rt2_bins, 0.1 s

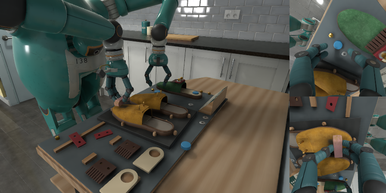R 351 -44 896, 8 2 -100, -100 -4 -8, 16, tips 0 -17 144, 12 17 146, -12 17 146. L 338 232 867, -1 -1 -100, 86 51 -1, 50, tips 0 34 145, 12 -33 146, -12 -33 146. Base. Camera 778 -489 1192, -53 73 -43, 81 58 0

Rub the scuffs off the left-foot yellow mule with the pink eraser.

0 128 127 126 128 128 128 253 128 128 128 128 128 128 128 128 128 128 128 128 128 128 128 154 128 128 128 128 128 128 128 128 128 128 128 128
